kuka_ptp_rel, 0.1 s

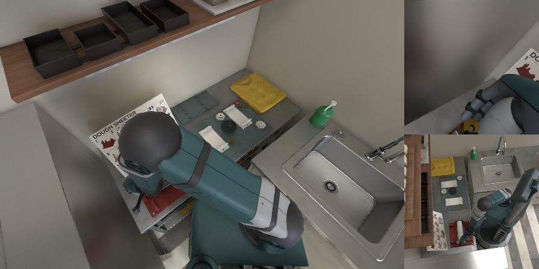R joints -71 46 125 -29 14, 194 466 179, -13 8 -99, 50 87 1, 15, tips 12 31 123, 23 58 124, 5 66 125. Torso joints 884. Base. Camera 9 174 971, 53 1 -85, 1 -100 0

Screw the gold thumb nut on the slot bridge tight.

GRIP(1.5)
SET_thumb({thumb_x -6.0, thumb_y -17.0, thumb_z 7.5})
SET_index({index_x 1.0, index_y 6.5, index_z 2.5})
SET_middle({middle_x 0.4, middle_y 10.0, middle_z 4.5})
